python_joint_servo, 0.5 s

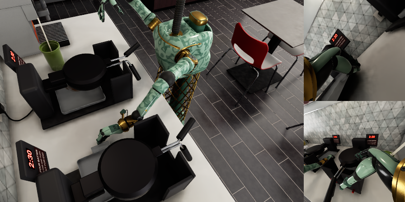R joints 140 50 94 85 126 73 -113, 374 -95 325, -6 79 -61, 100 5 -4, 81, tips 13 -10 103, 18 89 104, 3 90 105. L joints 114 25 -2 58 -40 25 25, 636 352 33, 64 6 -77, -76 -8 -64, 0, tips 12 -34 104, 18 -41 105, 4 -41 105. Torso joints 635. Camera 644 763 856, -32 -50 -81, -89 46 6
right.servo_j([2.452, 0.879, 1.635, 1.486, 2.198, 1.268, -1.976])
right.gripper.move(0.081)
right.move_thumb(0.013, -0.010, 0.103)
right.move_index(0.018, 0.089, 0.104)
right.move_middle(0.003, 0.090, 0.105)
left.servo_j([1.996, 0.439, -0.040, 1.008, -0.693, 0.438, 0.434])
left.gripper.move(0.000)
left.move_thumb(0.012, -0.034, 0.104)
left.move_index(0.018, -0.041, 0.105)
left.move_middle(0.004, -0.041, 0.105)
torso.move(0.635)

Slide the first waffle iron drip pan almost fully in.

left.servo_j([1.981, 0.440, -0.053, 0.991, -0.651, 0.445, 0.418])
left.move_thumb(0.013, -0.037, 0.103)
left.move_index(0.018, -0.039, 0.104)
left.move_middle(0.004, -0.040, 0.105)
